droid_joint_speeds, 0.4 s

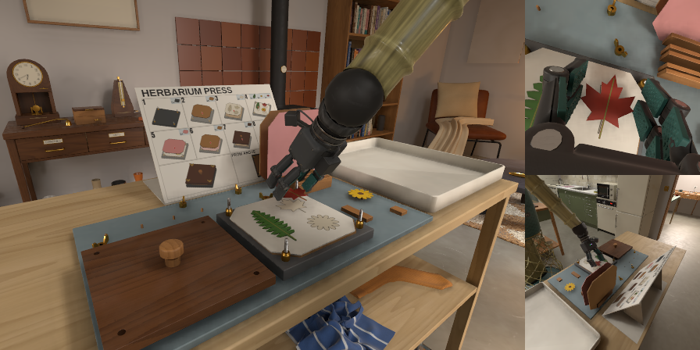R joints 126 6 23 99 75 33 114, 883 -112 910, 57 -16 -80, -26 -96 1, 67. Torso joints 640. Base. Camera 555 380 1140, 60 -73 -34, -77 -64 1

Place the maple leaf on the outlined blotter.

[-0.06, -0.02, -0.02, -0.01, -0.09, -0.01, 0.09, 0.43, 0.002, 0.000, 0.000, 0.000]
